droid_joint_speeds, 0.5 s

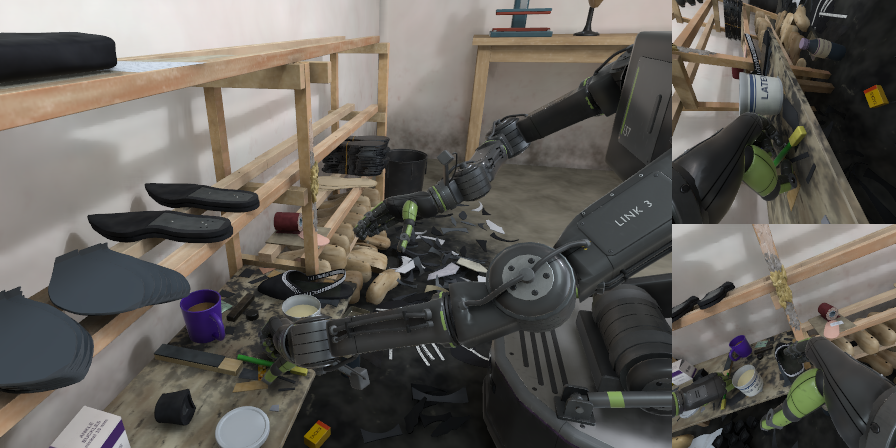R joints 50 31 -84 108 -6 -59 143, 512 14 468, 37 72 -58, 89 -46 -1, 96, tips 15 -10 123, 21 104 124, 4 104 125, -13 105 122, -28 103 103. L joints 48 22 -44 29 105 -39 -132, 665 263 303, 62 10 -78, -17 99 -1, 11, tips 17 -28 106, 17 -66 108, 6 -43 74, -10 -40 66, -21 -39 60. Torso joints 18. Camera 366 800 871, 27 -87 -42, -96 -29 -1

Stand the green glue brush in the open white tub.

[0.00, 0.00, 0.00, 0.00, 0.00, 0.00, 0.00, 0.00, 0.000, 0.000, 0.000, 0.000, 0.000, 0.000, 0.000, 0.000, 0.000, 0.000, 0.000, 0.000, 0.000, 0.000, 0.000, 0.00, 0.00, 0.00, 0.00, 0.00, 0.00, 0.00, 0.94, 0.000, -0.010, -0.002, 0.001, 0.010, 0.000, 0.000, 0.000, 0.000, 0.000, 0.000, 0.000, 0.000, 0.000, 0.000, 0.000]
